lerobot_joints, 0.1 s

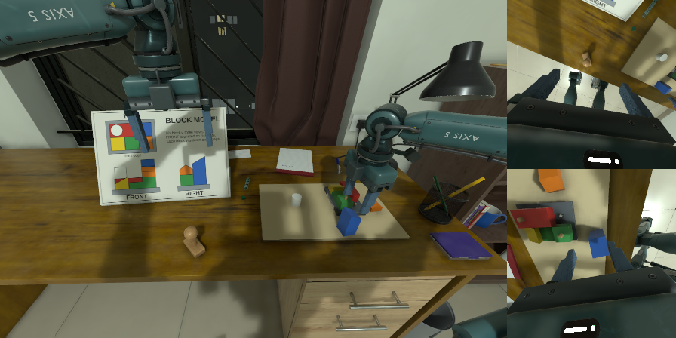R joints 120 68 -121 106 -81 85 125, 428 -360 861, 1 -1 -100, -100 2 -1, 59. L joints 121 14 -100 71 -61 98 -124, 493 49 1036, 0 0 -100, 0 -100 0, 110. Torso joints 262. Base. Camera 116 -19 1209, 81 -18 -56, -22 -98 0
{"right_j1.pos": 119.9, "right_j2.pos": 68.2, "right_j3.pos": -120.6, "right_j4.pos": 105.9, "right_j5.pos": -81.0, "right_j6.pos": 84.8, "right_j7.pos": 125.4, "right_grip.pos": 53, "left_j1.pos": 121.0, "left_j2.pos": 13.9, "left_j3.pos": -100.0, "left_j4.pos": 70.5, "left_j5.pos": -60.9, "left_j6.pos": 98.2, "left_j7.pos": -123.9, "left_grip.pos": 100, "t1.pos": 262.0, "forward.pos": 0.0, "left.pos": 0.0, "turn_left.pos": 0.0}

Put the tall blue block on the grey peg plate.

{"right_j1.pos": 122.0, "right_j2.pos": 68.8, "right_j3.pos": -122.5, "right_j4.pos": 108.8, "right_j5.pos": -80.5, "right_j6.pos": 84.6, "right_j7.pos": 125.9, "right_grip.pos": 53, "left_j1.pos": 121.1, "left_j2.pos": 13.9, "left_j3.pos": -100.0, "left_j4.pos": 70.6, "left_j5.pos": -60.9, "left_j6.pos": 98.2, "left_j7.pos": -123.9, "left_grip.pos": 100, "t1.pos": 261.7, "forward.pos": 0.0, "left.pos": 0.0, "turn_left.pos": 0.0}
